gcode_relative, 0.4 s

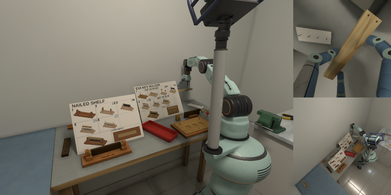R 649 -201 167, 3 1 -100, 100 4 3, 81, tips 0 -17 149, 59 28 147, -57 28 148. Base. Camera -518 789 634, 84 -41 -35, -44 -90 0

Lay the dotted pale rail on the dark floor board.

G91 G1 X-28.4 Y28.1 Z100.0 A0.0 B0.3 C0.0 S66.4
